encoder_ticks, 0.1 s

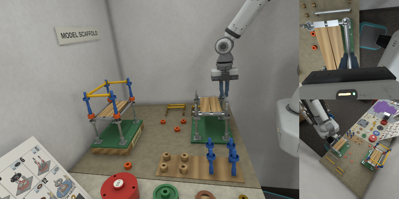R joints -2 5 138 1 37 76, 385 11 995, 0 1 -100, -96 -27 0, 11. Torso joints 528. Base. Camera 262 864 1317, 50 -79 -35, -86 -49 -14
2028,2108,3619,2056,2466,2908,11,528,0,0,2048

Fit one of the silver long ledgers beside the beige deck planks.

2026,2144,3634,2056,2414,2909,0,528,0,0,2048
